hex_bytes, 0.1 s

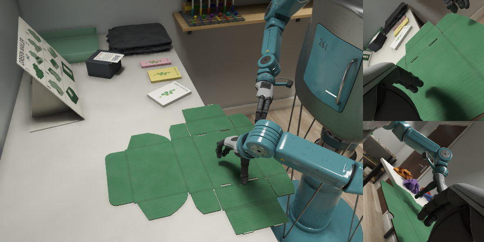R 263 675 846, -19 83 -52, -28 -56 -78, 41, tips 15 19 124, 21 75 125, 5 75 125. L 141 681 641, -7 100 -2, 41 1 -91, 96, tips 15 12 123, 21 -106 124, 4 -106 125. Base. Camera 722, -1 62 78, 100 1 0

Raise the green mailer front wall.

8107D888C80080080091B8008008008008008008008008007F18208A6800800800000800800800800800800800800800800800800
